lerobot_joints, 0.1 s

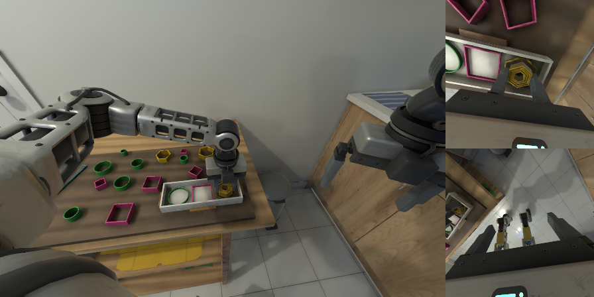R joints 97 40 -82 114 -80 100 -104, 378 -129 1039, 0 0 -100, 0 -100 0, 110. L joints 81 41 -100 106 79 -77 98, 413 154 848, 0 0 -100, 52 -85 0, 44. Torso joints 411. Base. Camera 117 34 1292, 69 30 -66, 40 -92 0
{"right_j1.pos": 97.0, "right_j2.pos": 40.1, "right_j3.pos": -81.5, "right_j4.pos": 114.5, "right_j5.pos": -79.6, "right_j6.pos": 99.5, "right_j7.pos": -104.3, "right_grip.pos": 100, "left_j1.pos": 81.2, "left_j2.pos": 40.9, "left_j3.pos": -99.7, "left_j4.pos": 105.6, "left_j5.pos": 79.3, "left_j6.pos": -77.3, "left_j7.pos": 97.9, "left_grip.pos": 40, "t1.pos": 410.8, "forward.pos": 0.0, "left.pos": 0.0, "turn_left.pos": 0.0}

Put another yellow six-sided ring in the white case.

{"right_j1.pos": 97.0, "right_j2.pos": 40.1, "right_j3.pos": -81.5, "right_j4.pos": 114.4, "right_j5.pos": -79.6, "right_j6.pos": 99.5, "right_j7.pos": -104.4, "right_grip.pos": 100, "left_j1.pos": 80.8, "left_j2.pos": 40.7, "left_j3.pos": -99.8, "left_j4.pos": 105.3, "left_j5.pos": 79.0, "left_j6.pos": -77.0, "left_j7.pos": 97.8, "left_grip.pos": 53, "t1.pos": 410.7, "forward.pos": -0.2, "left.pos": 0.0, "turn_left.pos": 0.0}
